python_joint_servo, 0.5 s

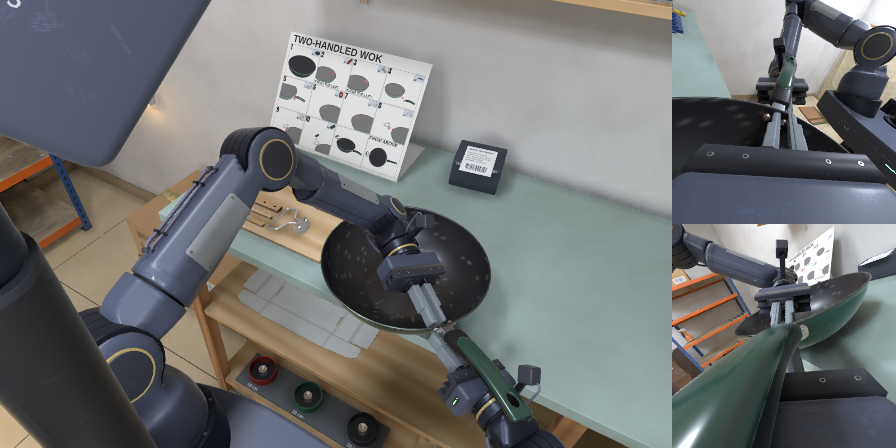R joints 70 66 42 124 67 35 20, 419 -122 67, 53 85 -2, 80 -50 -32, 7. L joints -8 71 4 68 44 86 65, 441 -99 88, -61 -76 -22, -79 55 28, 10. Torso joints 526. Base. Camera -63 -209 746, 63 39 -67, 52 -85 0
right.servo_j([1.226, 1.147, 0.737, 2.166, 1.167, 0.615, 0.348])
right.gripper.move(0.007)
left.servo_j([-0.135, 1.246, 0.073, 1.187, 0.768, 1.506, 1.132])
left.gripper.move(0.010)
torso.move(0.526)
base.move(0.000, 0.000, 0.000)

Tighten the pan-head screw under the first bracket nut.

right.servo_j([1.220, 1.151, 0.748, 2.167, 1.183, 0.603, 0.342])
right.gripper.move(0.004)
left.servo_j([-0.143, 1.251, 0.075, 1.190, 0.768, 1.497, 1.130])
left.gripper.move(0.006)
